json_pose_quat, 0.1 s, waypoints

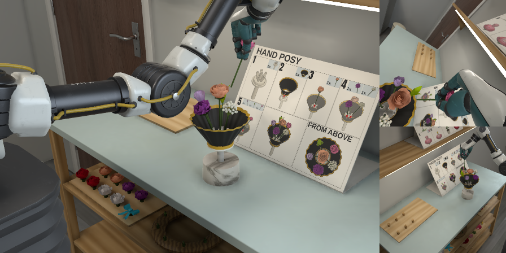R 651 -172 329, 12 9 -99, 41 90 13, 0, tips 15 40 124, 24 49 125, 6 50 125, -10 41 63, -21 39 56. Base. Camera -236 -926 702, 61 66 -44, 72 -69 -5
{"arm": {"position": [0.651, -0.172, 0.329], "rotation": [0.049, 0.215, 0.974, 0.056], "gripper": 0.000, "thumb": [0.015, 0.040, 0.124], "index": [0.024, 0.049, 0.125], "middle": [0.006, 0.050, 0.125], "ring": [-0.010, 0.041, 0.063], "little": [-0.021, 0.039, 0.056]}, "base": [0.000, 0.000, 0.000]}

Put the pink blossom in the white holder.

{"arm": {"position": [0.656, -0.186, 0.278], "rotation": [-0.003, 0.244, 0.969, 0.033], "thumb": [0.015, 0.042, 0.124], "index": [0.023, 0.049, 0.125], "middle": [0.006, 0.048, 0.125], "ring": [-0.010, 0.040, 0.064], "little": [-0.021, 0.039, 0.058]}}
